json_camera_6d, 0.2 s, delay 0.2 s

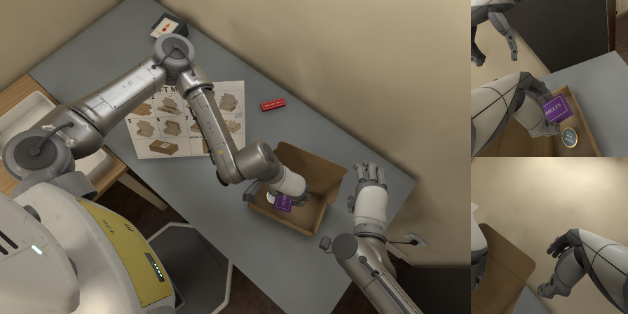R 309 70 722, 17 -23 96, 21 -94 -26, 69, tips 12 8 134, 25 93 136, 6 94 135, -11 94 131. L 149 121 832, 0 36 93, -96 -26 10, 47, tips 13 -17 134, 25 -80 135, 7 -80 136, -11 -80 131. Base. Camera 1026, -2 -35 -93
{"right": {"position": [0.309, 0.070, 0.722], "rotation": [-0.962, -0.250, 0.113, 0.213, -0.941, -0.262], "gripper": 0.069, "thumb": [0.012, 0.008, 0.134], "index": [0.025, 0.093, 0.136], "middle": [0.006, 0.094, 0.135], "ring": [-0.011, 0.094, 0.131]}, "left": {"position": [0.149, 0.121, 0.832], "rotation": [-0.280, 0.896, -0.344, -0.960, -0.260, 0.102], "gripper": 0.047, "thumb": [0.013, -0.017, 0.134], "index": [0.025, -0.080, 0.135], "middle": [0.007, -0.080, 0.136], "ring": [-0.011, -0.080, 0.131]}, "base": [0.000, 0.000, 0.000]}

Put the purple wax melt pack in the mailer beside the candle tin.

{"right": {"position": [0.309, 0.070, 0.722], "rotation": [-0.962, -0.248, 0.115, 0.212, -0.941, -0.263], "gripper": 0.069, "thumb": [0.011, 0.008, 0.134], "index": [0.025, 0.094, 0.136], "middle": [0.006, 0.093, 0.135], "ring": [-0.011, 0.094, 0.131]}, "left": {"position": [0.209, 0.173, 0.889], "rotation": [-0.183, 0.920, -0.346, -0.983, -0.166, 0.081], "gripper": 0.032, "thumb": [0.014, -0.031, 0.133], "index": [0.024, -0.074, 0.134], "middle": [0.006, -0.075, 0.134], "ring": [-0.011, -0.078, 0.131]}, "base": [0.000, 0.000, 0.000]}
